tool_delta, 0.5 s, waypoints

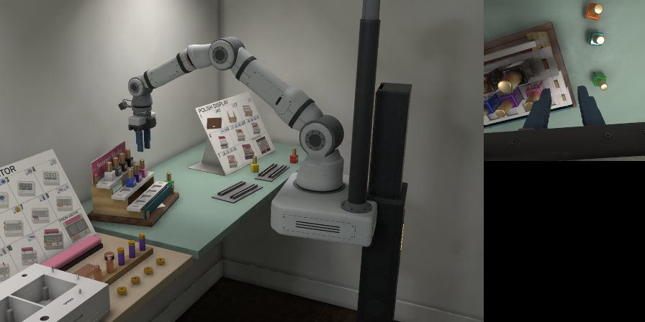R -352 620 2048, 0 100 -1, 41 0 91, 34. Camera 807, 0 31 95, 100 -1 0

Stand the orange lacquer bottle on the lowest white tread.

R550574580500501521500
